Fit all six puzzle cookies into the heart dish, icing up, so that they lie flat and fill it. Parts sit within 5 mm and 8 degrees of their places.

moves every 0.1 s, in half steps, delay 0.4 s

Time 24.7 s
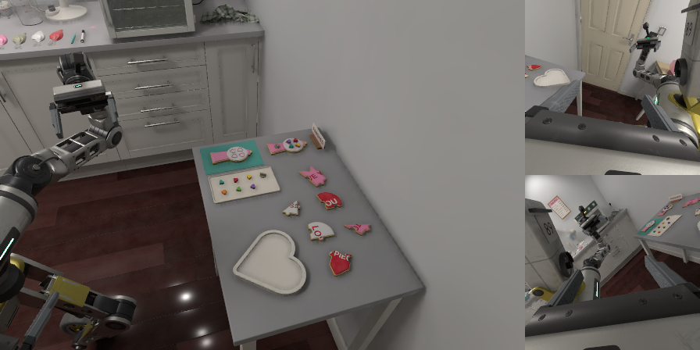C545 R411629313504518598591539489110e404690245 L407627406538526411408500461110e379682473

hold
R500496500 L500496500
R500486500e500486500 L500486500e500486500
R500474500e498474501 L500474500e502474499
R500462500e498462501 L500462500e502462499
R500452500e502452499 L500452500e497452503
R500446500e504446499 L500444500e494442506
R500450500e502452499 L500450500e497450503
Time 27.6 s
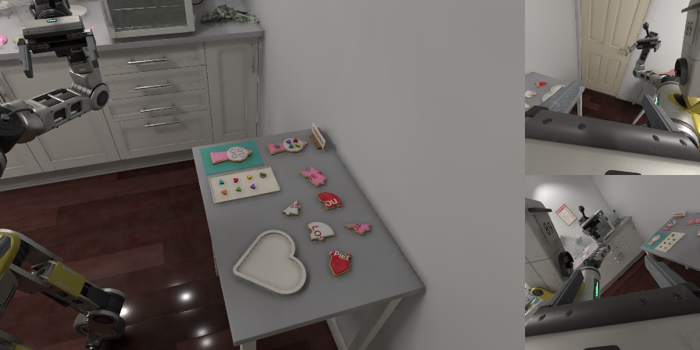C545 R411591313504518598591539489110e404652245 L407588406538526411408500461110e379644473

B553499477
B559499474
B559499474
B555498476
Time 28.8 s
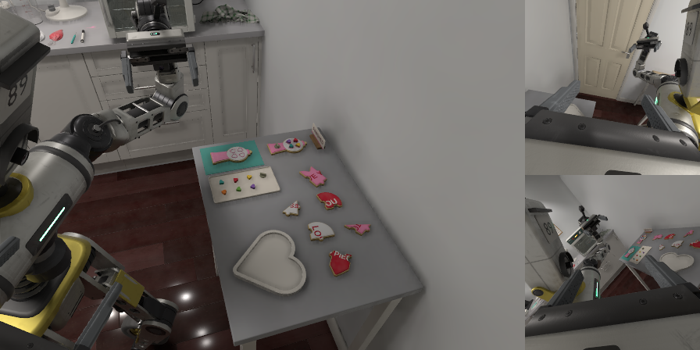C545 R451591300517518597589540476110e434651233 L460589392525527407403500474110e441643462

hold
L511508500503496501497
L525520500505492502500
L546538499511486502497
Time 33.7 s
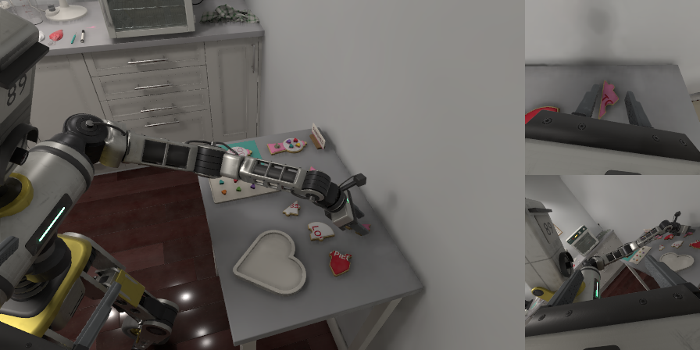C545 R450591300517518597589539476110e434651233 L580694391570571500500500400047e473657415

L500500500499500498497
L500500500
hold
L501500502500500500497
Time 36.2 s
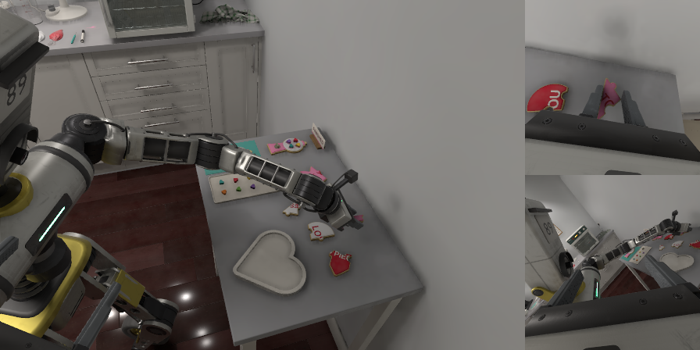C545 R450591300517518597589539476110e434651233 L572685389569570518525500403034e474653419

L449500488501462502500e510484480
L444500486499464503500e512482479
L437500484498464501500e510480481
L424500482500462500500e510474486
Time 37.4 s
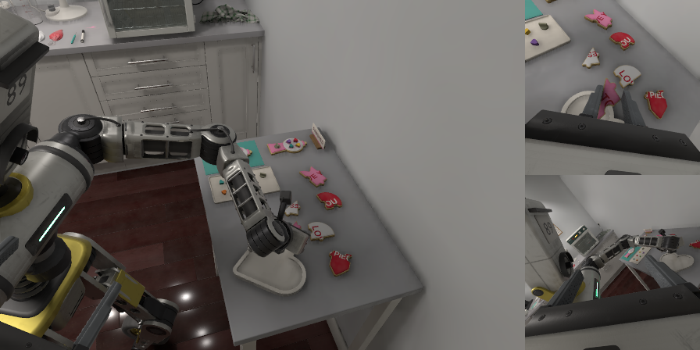C545 R450591300517518597589539477110e434651233 L528684379539570559584500445034e480641413

L474530492e504490486
L490522497e502492489
L497512499500500500500e502492493
Le502490493
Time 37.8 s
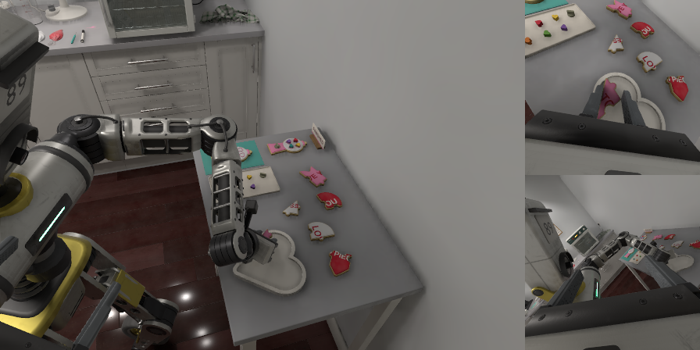C545 R450591300517518597589539476110e434651233 L511688375538570560584500446034e481634412

hold
L500500500e501490497
hold
hold
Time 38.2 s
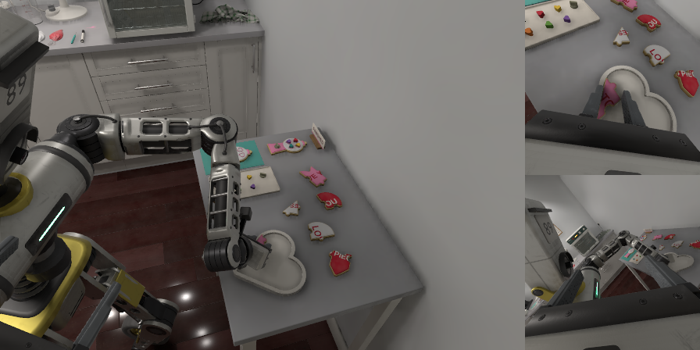C545 R450591300518518597589539476110e434651233 L509692374538570560584500446034e481632410

hold
L498504501
L498508501498498501500e501490497
L499510503e502486493
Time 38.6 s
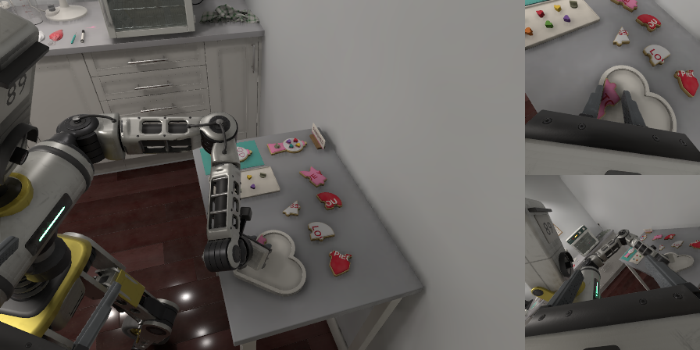C545 R450591300517518597589539476110e434651233 L509692374538571560584500446034e482630409

L500510500500500500500e501494491
L500510500e501500491
L500510500
hold
L500500500500500500507
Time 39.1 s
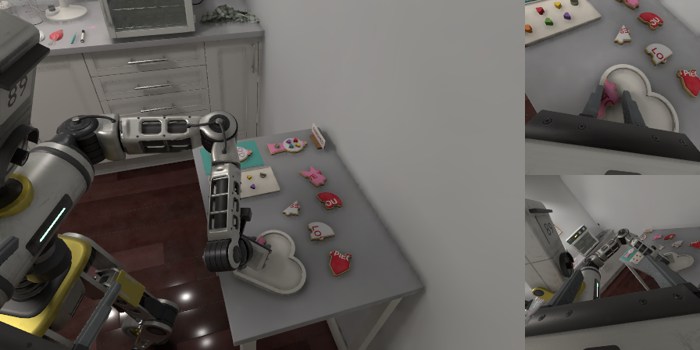C545 R450591300517518597589539476110e434651233 L508693374537571559585500447034e482629409

L500500500
hold
hold
hold
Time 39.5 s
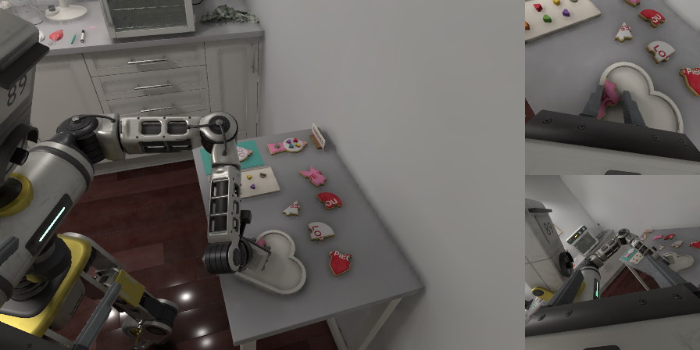C545 R450591300517518597589539476110e434651233 L508695374538571560584500447034e482629408

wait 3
L503486501500502500500e502480499
L510472505500506500500e499462504
L534458513498522501500e494448525
L559458524497538503538
L581468531497552503500
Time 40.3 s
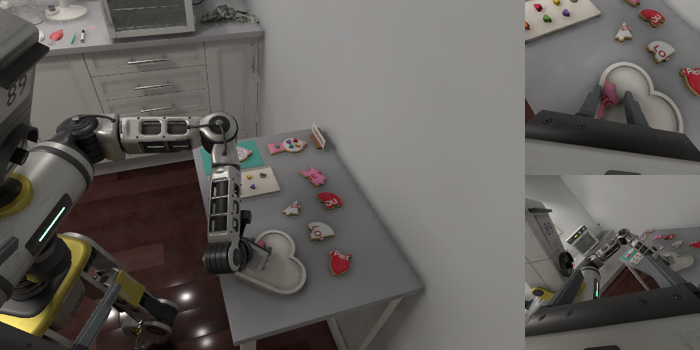C545 R450591300517518597589539476110e434651233 L508695374538571560584500447041e482629408

L593482535497560503500
L598494538497564503500
L596502538497564503500
L588512535497558503500
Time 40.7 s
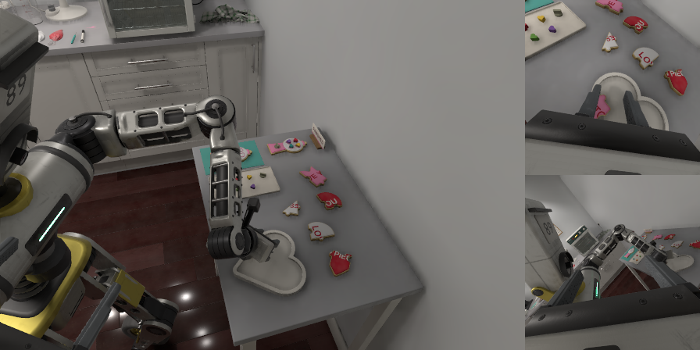C545 R450591300517518597589539476110e434651233 L515687377546572552575500434041e481619414

L576518530499550503500e480506539
L554524521501536502500
L532526512500522500500
L514522504498510501500
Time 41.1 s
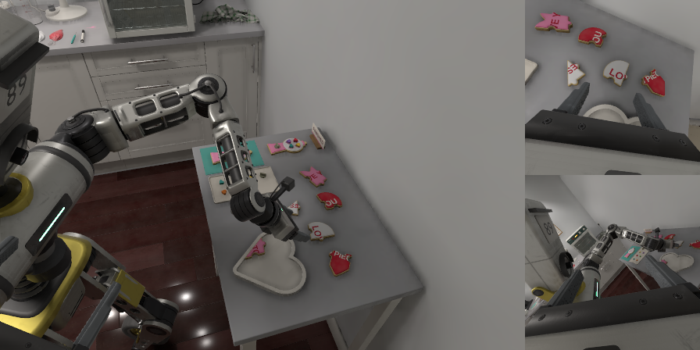C545 R450591300517518597589539476110e434651233 L535685385562574526539500408079e474617431

L505512502
hold
L500502500
hold
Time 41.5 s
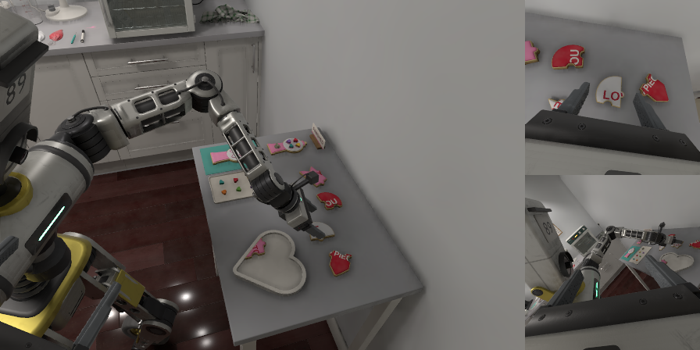C545 R450591300518518597589539476110e434651233 L547690390565575508512500401079e471618437

hold
hold
L506504500500500500497
L515510499
L515520499
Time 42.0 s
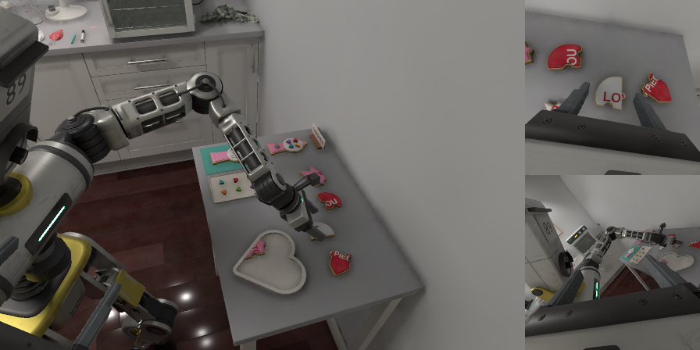C545 R450591300517518597589539476110e434651233 L548692390565575507511500401079e471619437

L510526499500502500497
L504524501
L501518502
L500510500
hold
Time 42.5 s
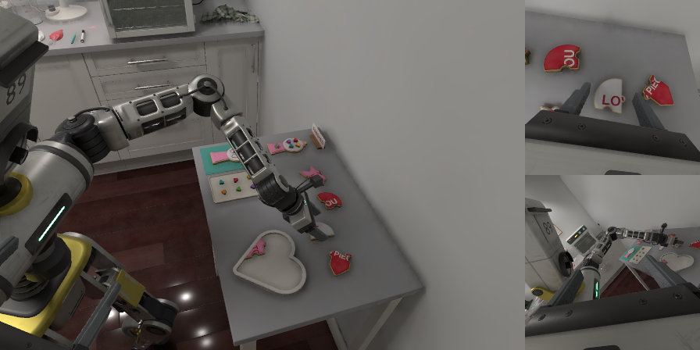C545 R450591300517518597589539476110e434651233 L550694390565576507511500401076e472621435

hold
L500500500500500500497
hold
L500500500500500500497
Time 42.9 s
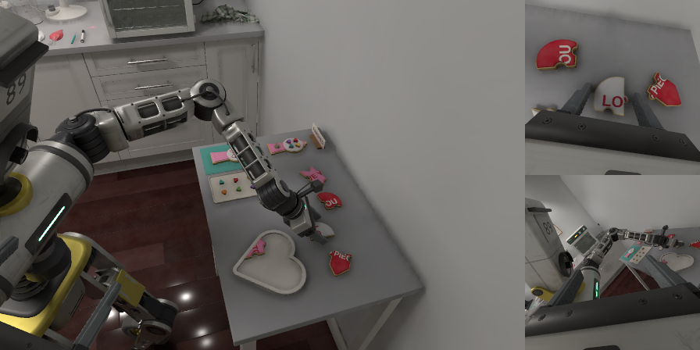C545 R450591300517518597589539476110e434651233 L551698390565576506510500401073e473623434

hold
L500500500500500500497
hold
L500500500500500500497
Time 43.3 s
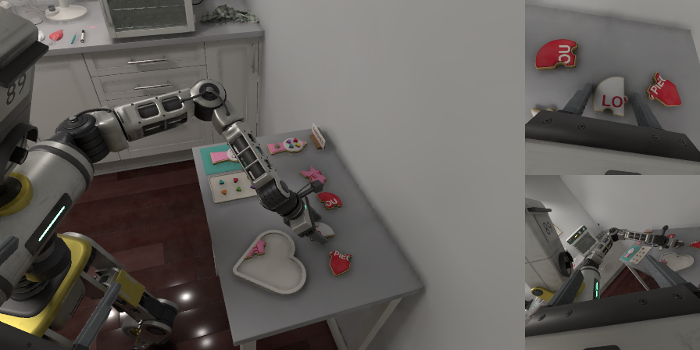C545 R450591300517518597589539476110e434651233 L551698390565576506510500401070e473623434

hold
L500500500500500500497
hold
hold
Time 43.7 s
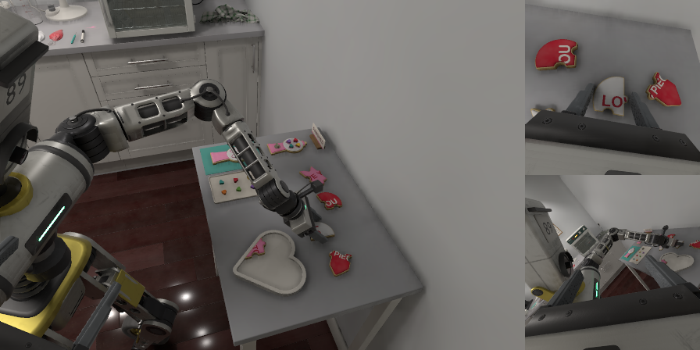C545 R450591300517518597589539476110e434651233 L551698390565576506510500401064e473623434

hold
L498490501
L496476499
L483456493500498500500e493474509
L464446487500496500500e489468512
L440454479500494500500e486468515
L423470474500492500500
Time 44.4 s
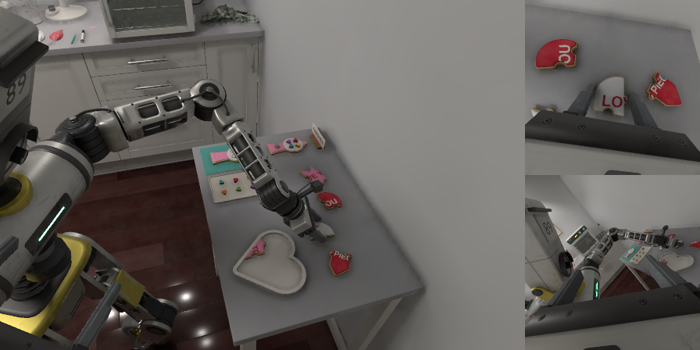C545 R450591300517518597589539476110e434651233 L551697390565576506510500401061e473623435

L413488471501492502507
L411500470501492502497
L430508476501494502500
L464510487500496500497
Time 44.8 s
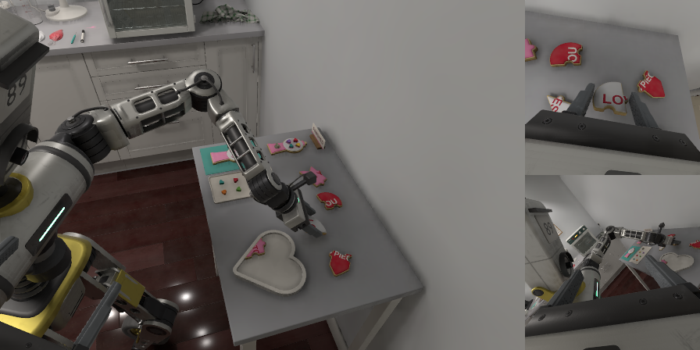C545 R450591300517518597589539477110e434651233 L543688387565575508513499401063e470617437

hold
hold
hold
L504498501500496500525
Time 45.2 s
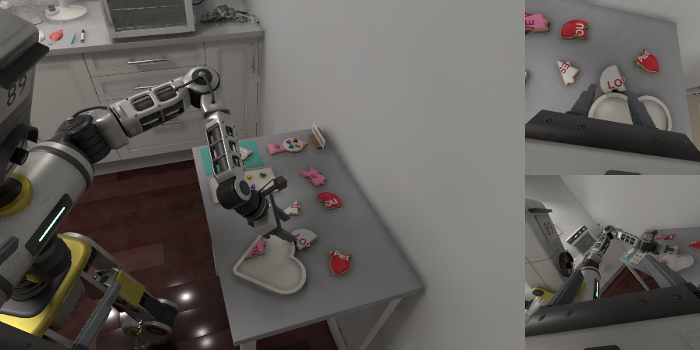C545 R450591300517518597589539477110e434651233 L526686381564576511518500402056e470616438

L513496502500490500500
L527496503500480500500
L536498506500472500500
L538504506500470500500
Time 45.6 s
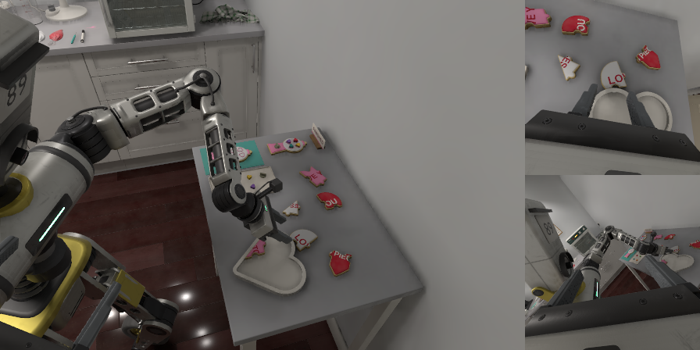C545 R450591300517518597589539476110e434651233 L525687381564576512519500402053e470617438

L535512504500474500500
L527520503500480500500
L518524502500488500500
L510518503
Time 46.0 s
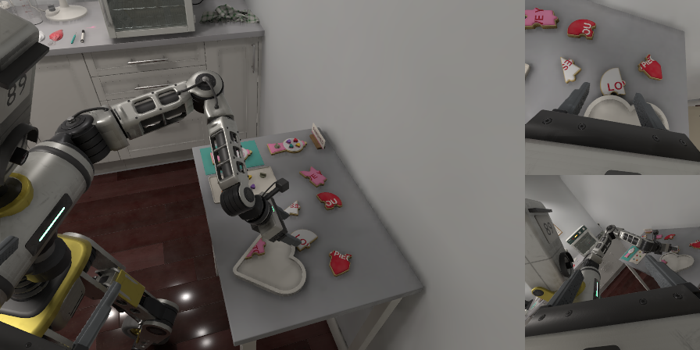C545 R450591300518518597589539476110e434651233 L530686382562576520532500405078e473617433

L503510501
hold
L500502500500498500500
hold
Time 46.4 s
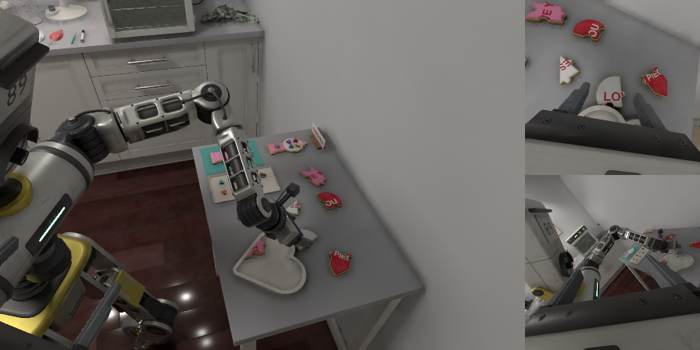C545 R450591300518518597589539476110e434651233 L536690382558576530546500411078e477620427

hold
hold
L506502504499498498497
L513508506499494498500
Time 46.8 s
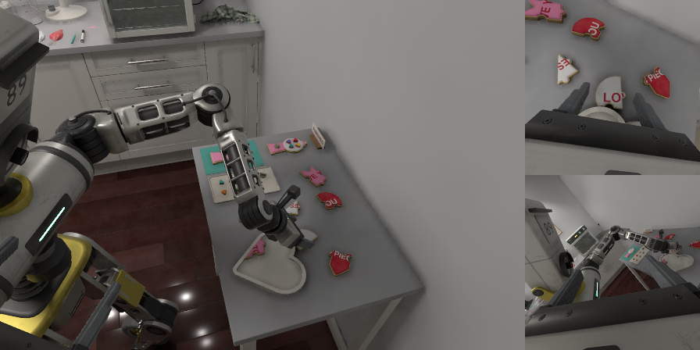C545 R450591300518518597589539476110e434651233 L536692383558576530546500411078e477621426

L513520506500494500497
L508528504
L503526503500498500500e505510490
L502518499e503500490
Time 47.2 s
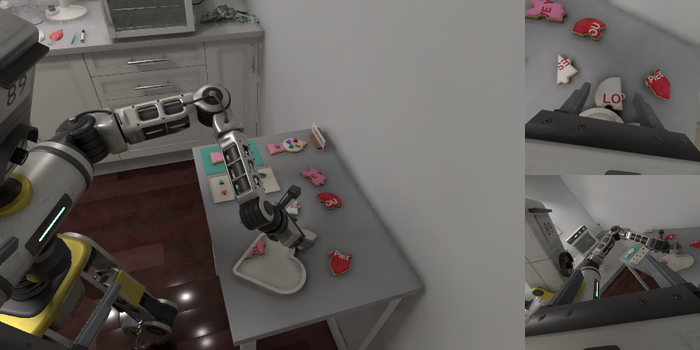C545 R450591300517518597589539476110e434651233 L537692383558575531548499412075e477621426

L499510498e502504495
L500504500e500504500
hold
hold
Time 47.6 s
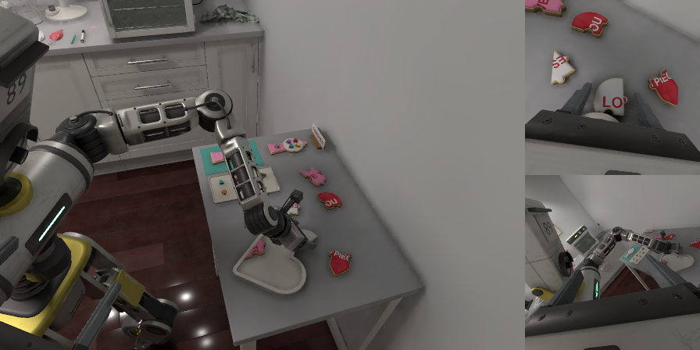C545 R450591300517518597589539476110e434651233 L539697384557575533550499414073e478624424

hold
L500500500500500500497
hold
hold
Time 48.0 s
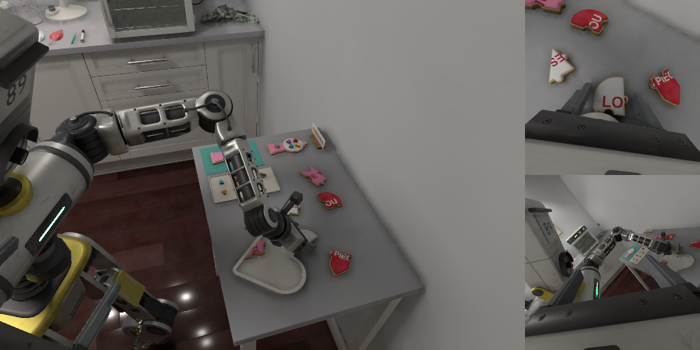C545 R450591300517518597589539476110e434651233 L539698384557575533550499414073e478624423

L500500500500500500497
hold
L500500500500500500497
hold
